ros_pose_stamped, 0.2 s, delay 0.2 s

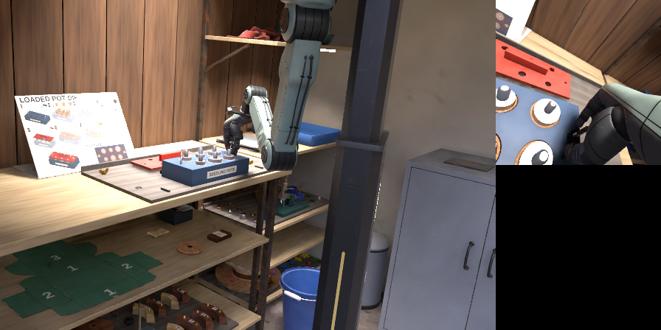R 413 -411 95, 0 -1 -100, 73 -68 1, 20, tips 20 28 149, 20 83 150, 8 53 83, -14 50 75. Base. Camera -223 1355 528, 29 -92 -25, -94 -32 8
pose: {position: {x: 0.4133, y: -0.4112, z: 0.0949}, orientation: {x: 0.917, y: 0.400, z: -0.002, w: 0.005}}
gripper: {position: 0.0202}
thumb: {thumb_x: 0.0195, thumb_y: 0.0285, thumb_z: 0.1489}
index: {index_x: 0.0201, index_y: 0.0829, index_z: 0.1500}
middle: {middle_x: 0.0083, middle_y: 0.0526, middle_z: 0.0832}
ring: {ring_x: -0.0141, ring_y: 0.0503, ring_z: 0.0747}
base: {forward: 0.0000, left: 0.0000, turn_left: 0.000}

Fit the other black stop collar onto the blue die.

pose: {position: {x: 0.4133, y: -0.4114, z: 0.1177}, orientation: {x: 0.917, y: 0.400, z: -0.002, w: 0.005}}
gripper: {position: 0.0183}
thumb: {thumb_x: 0.0194, thumb_y: 0.0293, thumb_z: 0.1489}
index: {index_x: 0.0200, index_y: 0.0830, index_z: 0.1500}
middle: {middle_x: 0.0079, middle_y: 0.0522, middle_z: 0.0888}
ring: {ring_x: -0.0136, ring_y: 0.0481, ring_z: 0.0797}
base: {forward: -0.0001, left: 0.0000, turn_left: -0.001}
